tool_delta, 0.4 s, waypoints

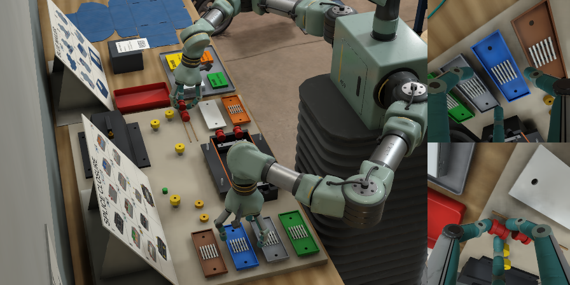R -133 1239 1756, -22 97 -6, 25 0 -97, 26, tips 0 -21 146, 18 10 146, -19 10 146. L 47 1213 1156, 0 100 0, -96 0 -26, 90, tips 0 53 147, 46 -26 146, -46 -26 146. Base. Camera 1291, -2 62 78, 100 2 0

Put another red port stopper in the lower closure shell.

R501558431500500500485t500504499i493497497m507497498 L500500500500500500501t500500500i500500500m500500500 B500500500
